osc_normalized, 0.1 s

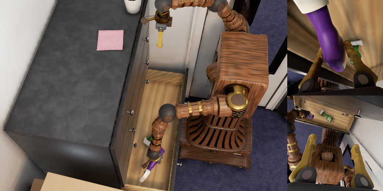R 433 8 845, 0 0 -100, 0 -100 0, 100. L 394 388 160, -2 -17 -98, 93 -35 4, 51. Camera 327 1025 2047, 10 -49 -87, -99 -17 -1

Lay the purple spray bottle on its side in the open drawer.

[0.000, 0.000, 0.000, 0.000, 0.000, 0.000, -1.00, 0.003, -0.001, -0.046, 0.000, 0.002, 0.007, 0.09]
